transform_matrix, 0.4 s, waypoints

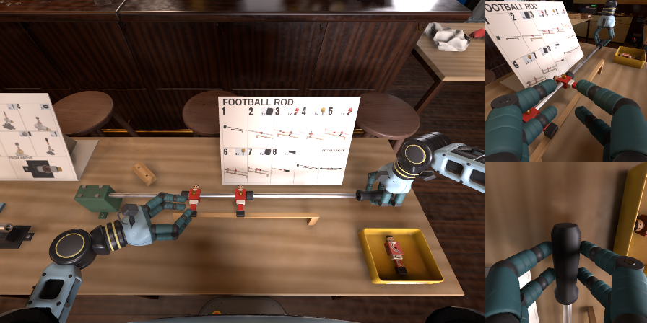R 434 -410 81, 0 0 -100, -100 1 0, 25, tips 19 -21 130, 19 21 131, -19 20 131, -19 -20 131. L 346 145 174, 49 -83 -27, -86 -51 0, 22, tips 19 19 131, 19 -19 131, -19 -19 131, -19 19 131. Base. Head 0 54. Camera 124 -1 691, 58 0 -81, 0 -100 0
right matrix: -0.006 -1.000 0.004 0.434 -1.000 0.006 -0.001 -0.410 0.001 -0.004 -1.000 0.081; gripper: 0.025; thumb: 0.019 -0.021 0.130; index: 0.019 0.021 0.131; middle: -0.019 0.020 0.131; ring: -0.019 -0.020 0.131
left matrix: 0.134 -0.861 0.490 0.346 -0.231 -0.508 -0.830 0.145 0.964 -0.002 -0.267 0.174; gripper: 0.022; thumb: 0.019 0.019 0.131; index: 0.019 -0.019 0.131; middle: -0.019 -0.019 0.131; ring: -0.019 0.019 0.131
base: 0.000 0.000 0.000
head: -0.001 0.951

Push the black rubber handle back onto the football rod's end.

right matrix: -0.006 -1.000 0.003 0.434 -1.000 0.006 0.000 -0.375 0.000 -0.003 -1.000 0.081; gripper: 0.011; thumb: 0.019 -0.007 0.126; index: 0.019 -0.002 0.122; middle: -0.019 -0.001 0.122; ring: -0.019 0.001 0.122
left middle: -0.019 -0.018 0.131
head: 0.000 0.949
